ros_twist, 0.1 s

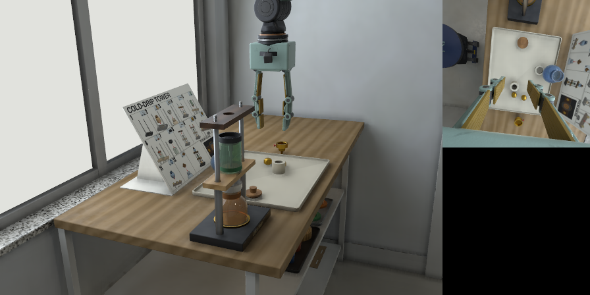R 899 -116 194, -1 1 -100, 100 0 -1, 68. Camera 481 1164 546, 40 -86 -31, -91 -41 -3

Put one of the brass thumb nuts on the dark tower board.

twist: {linear: {x: 0.008, y: -0.193, z: -0.137}, angular: {x: 0.00, y: 0.00, z: 0.00}}
gripper: {position: 0.068}
